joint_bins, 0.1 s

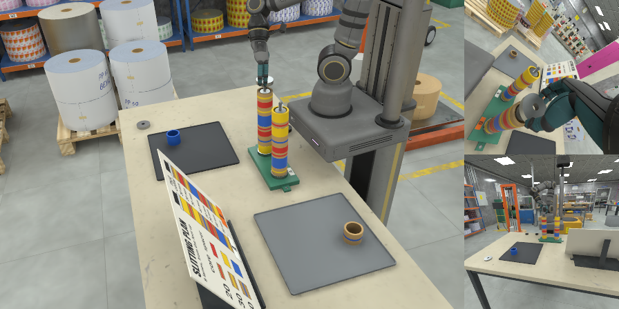R joints 33 -21 1 132 38 78 -110, 295 -24 1081, 0 0 -100, 40 92 0, 42, tips 14 10 105, 18 67 105, 3 64 105. Torso joints 571. Base. Camera 763 1042 1646, -25 -77 -59, -94 35 -5

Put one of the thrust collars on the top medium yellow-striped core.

128 128 128 129 128 127 128 87 128 128 128 128 128 128 128 128 128 128 128 128 128
